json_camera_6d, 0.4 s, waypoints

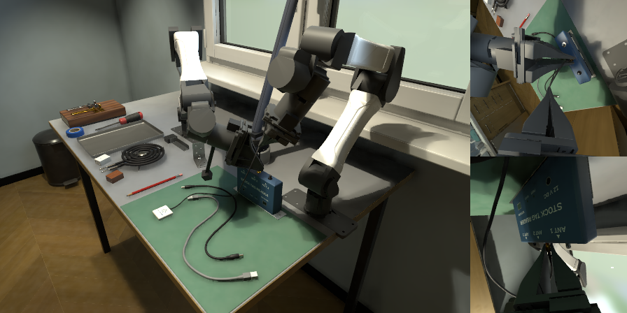R 60 26 776, 94 33 12, 6 -49 87, 8. L 60 -32 693, -51 73 45, 85 50 14, 0. Camera 513, -1 -87 -49
{"right": {"position": [0.060, 0.026, 0.776], "rotation": [-0.345, 0.809, 0.476, 0.061, -0.486, 0.872], "gripper": 0.008}, "left": {"position": [0.060, -0.032, 0.693], "rotation": [0.123, -0.456, 0.881, 0.853, 0.503, 0.142], "gripper": 0.000}}

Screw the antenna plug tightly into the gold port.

{"right": {"position": [0.060, 0.026, 0.776], "rotation": [-0.329, 0.786, 0.523, 0.145, -0.505, 0.851], "gripper": 0.000}, "left": {"position": [0.060, -0.032, 0.693], "rotation": [0.123, -0.454, 0.882, 0.852, 0.504, 0.141], "gripper": 0.000}}
